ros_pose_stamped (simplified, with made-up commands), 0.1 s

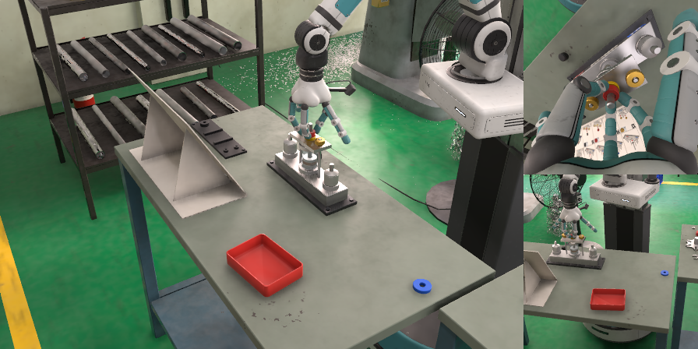R 529 28 167, 0 0 -100, 95 31 0, 21, tips 0 -18 147, 108 -35 134, 11 15 147, -11 15 147, -108 -35 133. Base. Camera 906 1274 857, -16 -83 -54, -98 21 -3
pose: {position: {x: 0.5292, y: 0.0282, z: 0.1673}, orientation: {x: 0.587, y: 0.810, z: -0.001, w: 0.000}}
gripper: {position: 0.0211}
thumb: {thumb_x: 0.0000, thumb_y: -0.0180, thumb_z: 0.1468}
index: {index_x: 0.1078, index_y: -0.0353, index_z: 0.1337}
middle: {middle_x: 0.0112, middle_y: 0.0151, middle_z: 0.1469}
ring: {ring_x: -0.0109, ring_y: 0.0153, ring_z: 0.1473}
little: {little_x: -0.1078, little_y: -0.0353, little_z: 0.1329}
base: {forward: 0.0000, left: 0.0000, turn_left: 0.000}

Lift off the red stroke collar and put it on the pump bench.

pose: {position: {x: 0.5296, y: 0.0274, z: 0.1823}, orientation: {x: 0.587, y: 0.810, z: -0.001, w: 0.000}}
gripper: {position: 0.0066}
thumb: {thumb_x: 0.0000, thumb_y: -0.0110, thumb_z: 0.1438}
index: {index_x: 0.1018, index_y: -0.0333, index_z: 0.1387}
middle: {middle_x: 0.0081, middle_y: 0.0110, middle_z: 0.1448}
ring: {ring_x: -0.0064, ring_y: 0.0091, ring_z: 0.1433}
little: {little_x: -0.1018, little_y: -0.0333, little_z: 0.1379}
